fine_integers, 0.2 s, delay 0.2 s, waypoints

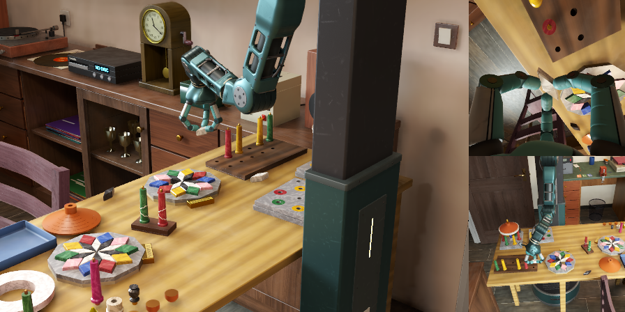R 489 -138 951, 0 -1 -100, -53 85 -1, 22, tips 0 -19 136, 17 10 136, -17 10 136. Base. Camera -837 1210 1615, 62 -69 -37, -75 -67 0
48853,-13760,95134,8641,-30194,98,2235,0,-1929,13624,1707,986,13603,-1682,971,13608,0,0,0

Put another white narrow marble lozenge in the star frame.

43552,-4899,94283,6020,-30818,-62,801,0,-1844,13576,1233,700,13321,-1295,679,13319,-14,0,-5
